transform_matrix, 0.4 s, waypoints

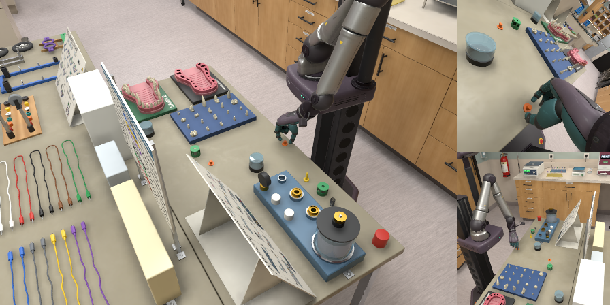R 261 161 25, -1 0 -100, 66 -75 -1, 15, tips 15 26 125, 15 68 125, 6 43 74, -10 40 66, -22 39 59. Base. Camera 792 1080 923, -23 -70 -67, -94 35 -5
matrix: 0.753 0.659 -0.006 0.261 0.659 -0.753 0.002 0.161 -0.003 -0.005 -1.000 0.025; gripper: 0.015; thumb: 0.015 0.026 0.125; index: 0.015 0.068 0.125; middle: 0.006 0.043 0.074; ring: -0.010 0.040 0.066; little: -0.022 0.039 0.059
base: 0.000 0.000 0.000

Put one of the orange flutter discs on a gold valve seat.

matrix: 0.848 0.530 -0.007 0.261 0.530 -0.848 0.000 0.161 -0.006 -0.004 -1.000 0.020; thumb: 0.016 0.026 0.125; index: 0.015 0.068 0.126; little: -0.021 0.039 0.060
